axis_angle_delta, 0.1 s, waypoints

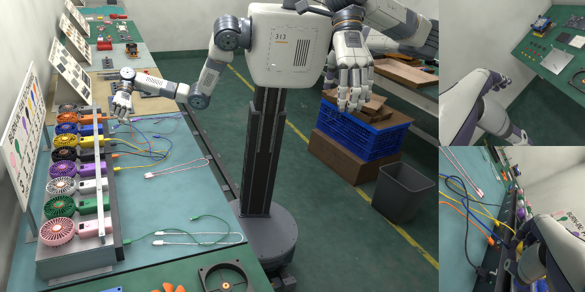R 77 -648 110, 41 -33 -85, 89 34 30, 0, tips 18 41 107, 19 52 108, 7 45 63, -10 43 56, -22 42 51. L 608 -16 497, 0 0 -100, -100 0 0, 96, tips 15 12 123, 21 -106 124, 4 -106 125, -13 -107 122, -28 -104 102. Base. Camera 1285 -321 791, -84 6 -54, 4 100 5

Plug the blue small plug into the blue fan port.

right position: -1.8 5.3 3.6; rotation: -0.19 0.96 -0.22 4.7; thumb: 0.0 0.5 -0.3; index: 0.1 -0.6 -0.4; middle: 0.0 -0.1 0.1; ring: -0.1 0.0 0.1; little: 0.1 0.0 0.1
left position: -0.1 0.1 0.0; rotation: -0.82 -0.49 -0.30 0.1
base: 0.0 0.0 0.0
